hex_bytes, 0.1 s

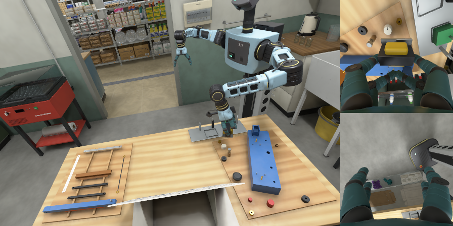R 31 531 1364, 0 100 0, 99 0 -12, 112, tips 19 -66 131, 19 66 131, -19 66 131, -19 -66 131. L 231 633 663, 34 94 -9, 27 0 96, 59, tips 19 37 130, 19 -38 131, -19 -6 124, -19 4 124. Base. Camera 770, -9 60 80, 99 14 0

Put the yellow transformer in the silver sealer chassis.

8008008008008008000008008008008008008008008008008008008008CC82381F89E8059BE9AE800800800800800800800800800800800800800800800
